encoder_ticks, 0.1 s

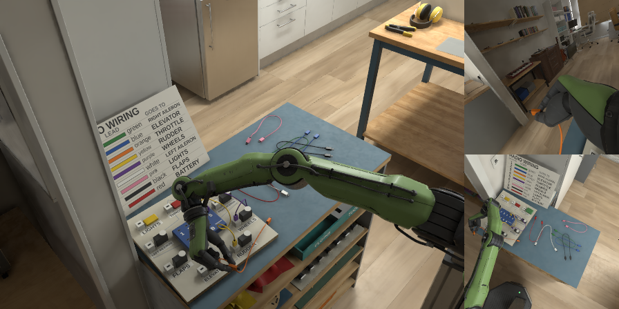R joints -39 92 40 99 125, 307 -560 1030, -13 81 -57, 98 17 3, 0, tips 16 39 124, 16 57 126, 6 45 63, -10 43 56. Torso joints 687. Base. Camera 789 -153 1941, -59 -46 -66, -58 81 -4
1601,3096,2506,3171,3475,0,16,39,124,16,57,126,6,45,63,-10,43,56,687,0,0,2048

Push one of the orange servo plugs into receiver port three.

1520,3097,2518,3149,3471,0,17,47,121,17,48,123,6,46,63,-10,43,56,687,0,0,2048
